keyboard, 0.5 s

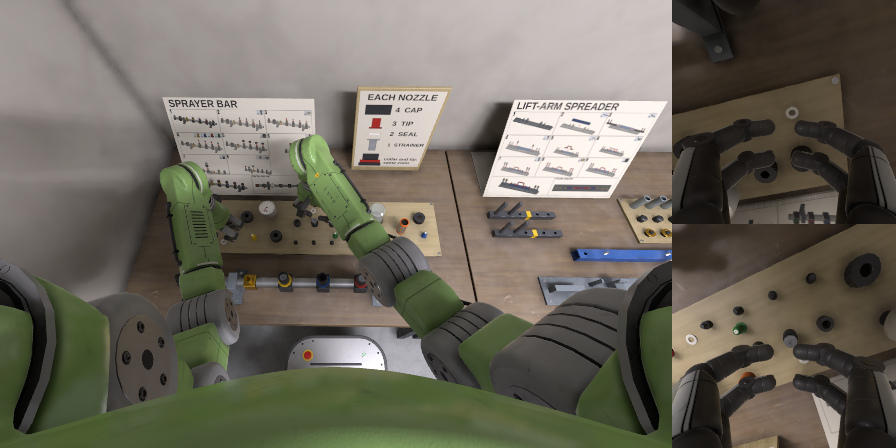R -53 739 410, 1 100 -1, -93 1 37, 18, tips 18 -17 130, 18 17 131, -18 17 130, -18 -17 130. L -327 760 356, 0 100 -1, -96 1 28, 18, tips 18 17 130, 18 -17 131, -18 -17 130, -18 16 130. Base. Head 0 63. Camera 807, 0 89 45, 100 0 0

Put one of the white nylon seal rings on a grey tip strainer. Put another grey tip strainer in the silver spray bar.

R> a4 f9 w7 q1 x1 L> a10 f11 w1 x1
